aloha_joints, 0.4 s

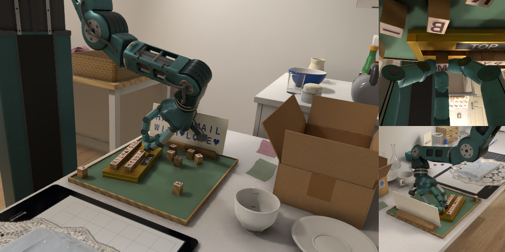R joints -14 22 59 30 -104 120, 340 98 57, -58 -30 -76, 6 -94 33, 9, tips 0 -16 153, 14 8 153, -6 3 148. Torso joints 753. Base. Camera 923 -443 399, -60 72 -35, 75 65 8
[-0.247, 0.376, 1.030, 0.521, -1.815, 2.101, 0.06, 0.000, -0.016, 0.153, 0.014, 0.008, 0.153, -0.006, 0.003, 0.148, 0.753, 0.000, 0.000, 0.000]

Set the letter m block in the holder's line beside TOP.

[-0.218, 0.201, 1.354, 0.552, -1.792, 2.048, 0.00, 0.000, -0.009, 0.150, 0.007, 0.003, 0.149, -0.005, 0.003, 0.148, 0.753, 0.000, 0.000, 0.000]
